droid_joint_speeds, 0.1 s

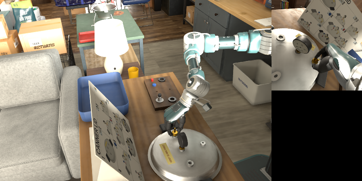R joints 87 32 -95 99 51 -72 75, 611 -34 66, 0 0 -100, 100 -1 0, 11, tips 14 28 125, 17 62 126, 6 45 69, -10 42 62, -21 41 56. Torso joints 613. Base. Camera 988 662 829, -25 -79 -57, -94 34 -6

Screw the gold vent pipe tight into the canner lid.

[0.00, 0.00, 0.00, 0.00, 0.00, 0.00, 0.00, 0.84, 0.004, -0.030, 0.000, 0.004, 0.032, 0.000, 0.000, 0.000, 0.000, 0.000, 0.000, 0.000, 0.000, 0.000, 0.000, 0.000, 0.000, 0.000, 0.00]
